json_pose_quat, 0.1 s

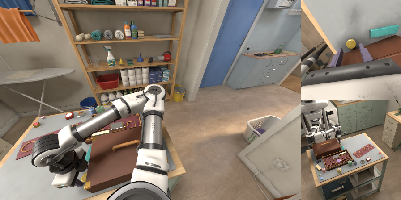R 454 218 60, -1 0 -100, 99 -15 -1, 50. Base. Camera 253 -22 569, 75 -20 -62, -26 -97 0
{"arm": {"position": [0.454, 0.218, 0.060], "rotation": [0.004, -0.760, -0.650, 0.001], "gripper": 0.050}, "base": [0.000, 0.000, 0.000]}

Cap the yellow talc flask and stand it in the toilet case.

{"arm": {"position": [0.454, 0.218, 0.058], "rotation": [0.005, -0.759, -0.651, 0.000]}}
